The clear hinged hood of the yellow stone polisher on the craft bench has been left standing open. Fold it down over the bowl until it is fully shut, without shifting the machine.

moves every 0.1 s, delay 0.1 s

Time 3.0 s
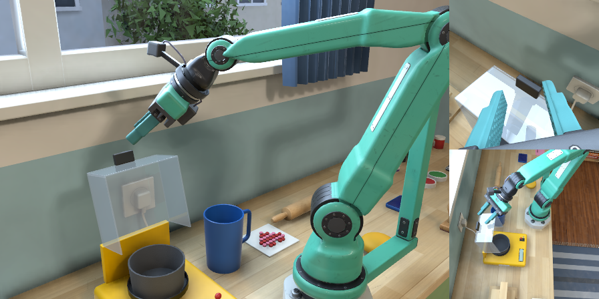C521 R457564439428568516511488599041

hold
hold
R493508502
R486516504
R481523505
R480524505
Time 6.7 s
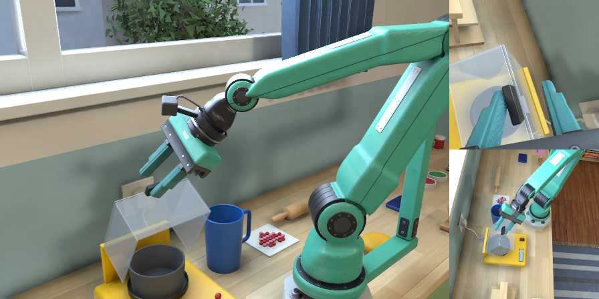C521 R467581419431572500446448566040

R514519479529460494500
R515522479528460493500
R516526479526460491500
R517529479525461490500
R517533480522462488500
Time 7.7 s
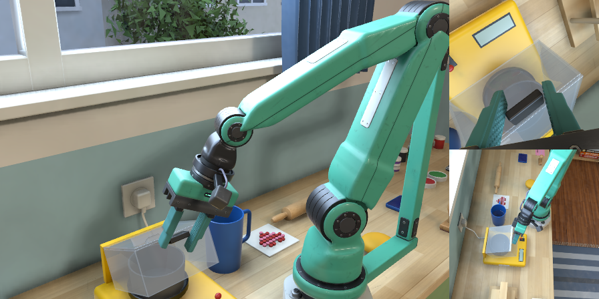C521 R480606405462592493420463453041

R505535496507486489500
R502532498505490491500
R500527500503494493500
R498522501502496495500
R498517501502497496500
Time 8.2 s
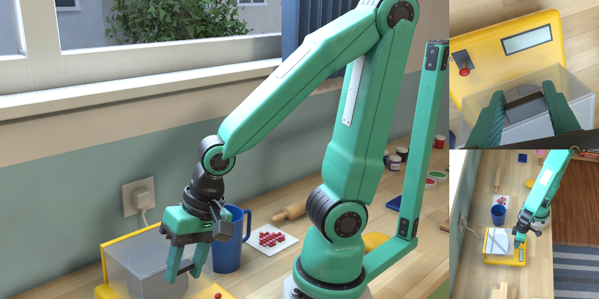C521 R481619404475597495424477439041

R497512501
R497508501
hold
R498504500500500500500
hold
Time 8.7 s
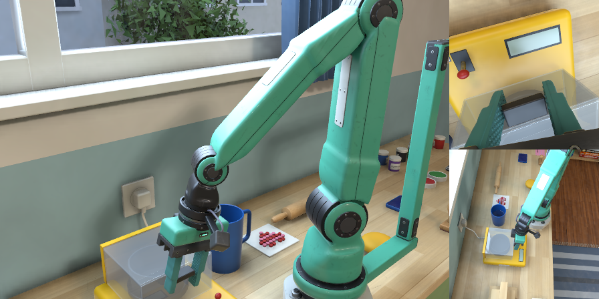C521 R481622404478597495425480437041

hold
R499501500
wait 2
R499501500500500500540
R499500500500500500540
R499500500500500500540
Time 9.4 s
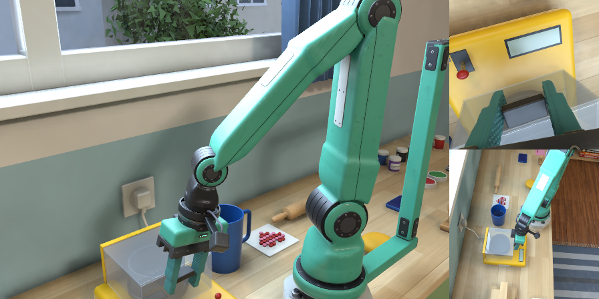C521 R481622404478597495425480437056

R500499500500501500540
R500499500500501500529
hold
R500500500
hold
R501492500500500502500
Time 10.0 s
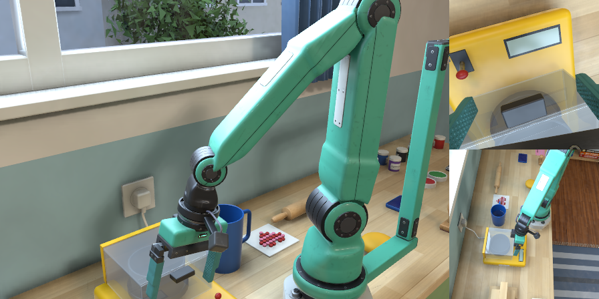C521 R480622404478597496424480438110

R504477501499500504500
R505459501498500508500
R505443501497500513500
R503438501497500515500
R502442500497500514500
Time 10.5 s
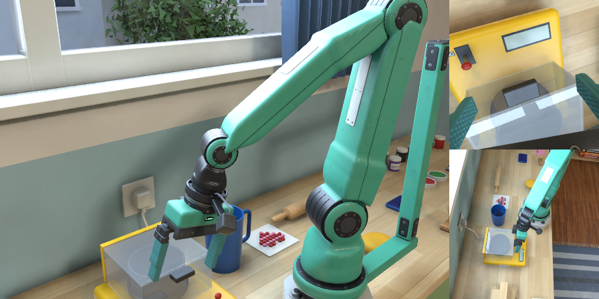C521 R482609405468595493427471438110

R501456500498500509500
R500474500499500505500
hold
hold
hold
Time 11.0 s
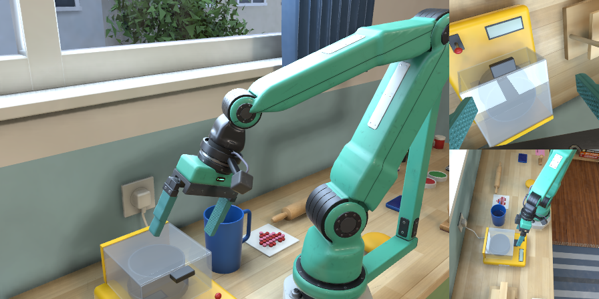C521 R482595405458591491431462439110

hold
hold
hold
hold
hold
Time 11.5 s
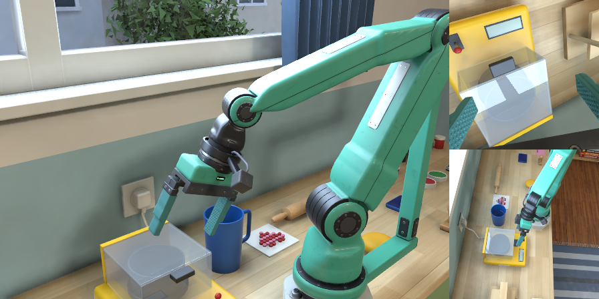C521 R482595405458590491431462439110

hold
hold
hold
hold
hold
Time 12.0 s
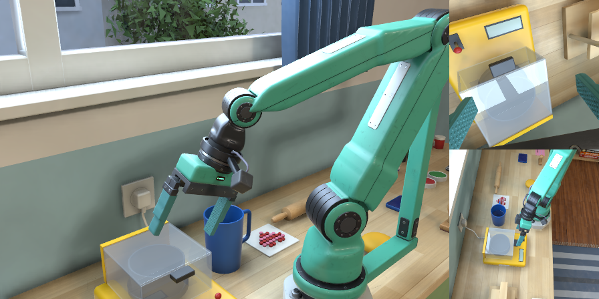C521 R482595405458590491431462439110

done
